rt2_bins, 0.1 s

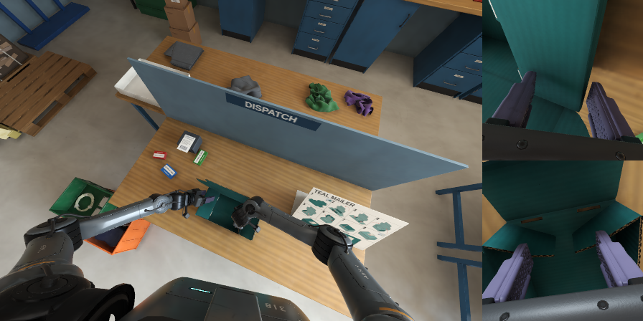R 239 12 886, 0 0 -100, -97 24 0, 74. L 323 219 895, 33 -47 -82, 39 86 -33, 60. Base. Head 10 69. Camera 215 10 1814, 36 6 -93, 18 -98 0

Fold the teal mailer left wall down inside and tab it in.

0 128 128 128 128 128 128 54 127 127 125 133 127 131 128 128 128 128 128 128
